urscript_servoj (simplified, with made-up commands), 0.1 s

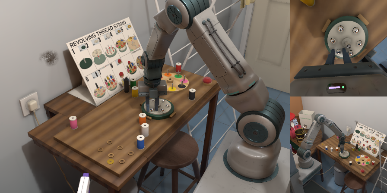R joints 0 37 -25 113 25 36 13, 498 -161 831, -1 -1 -100, -82 -58 1, 24. Torso joints 486. Camera -14 781 1580, 42 -73 -54, -86 -50 0
servoj([0.0012, 0.6475, -0.4378, 1.9687, 0.4398, 0.6233, 0.2286])
rq_move(199)
set_torso([0.486])

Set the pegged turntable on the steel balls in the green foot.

servoj([-0.0129, 0.6204, -0.4557, 1.9667, 0.4221, 0.6525, 0.2426])
rq_move(188)
